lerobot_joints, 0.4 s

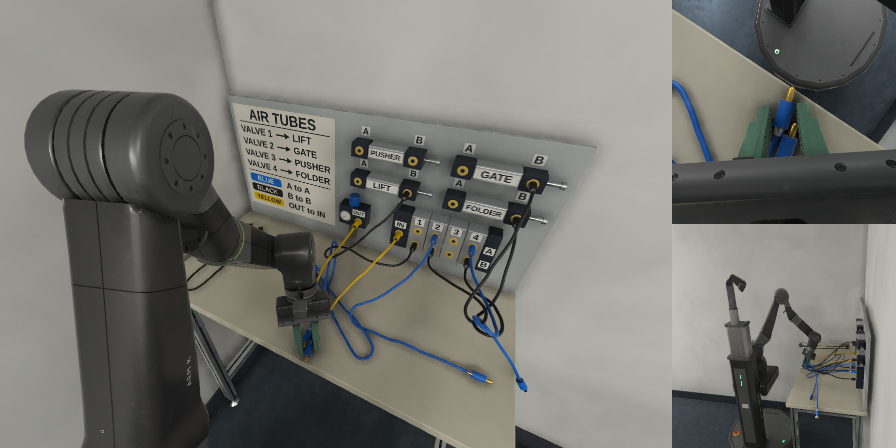R joints 71 37 101 -9 65 166, 80 -357 815, -25 32 -91, 79 62 0, 24. Torso joints 361. Base. Head -63 37. Camera -131 -80 1417, 36 -71 -60, -89 -45 0
{"j1.pos": 71.3, "j2.pos": 37.0, "j3.pos": 101.1, "j4.pos": -8.7, "j5.pos": 64.8, "j6.pos": 165.8, "grip.pos": 22, "t1.pos": 361.3, "forward.pos": 0.0, "left.pos": 0.0, "turn_left.pos": 0.0, "pan.pos": -63.1, "tilt.pos": 37.1}

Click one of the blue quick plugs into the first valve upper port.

{"j1.pos": 71.4, "j2.pos": 36.9, "j3.pos": 101.7, "j4.pos": -8.8, "j5.pos": 64.5, "j6.pos": 165.7, "grip.pos": 22, "t1.pos": 361.2, "forward.pos": 0.0, "left.pos": 0.1, "turn_left.pos": 0.0, "pan.pos": -62.9, "tilt.pos": 37.1}
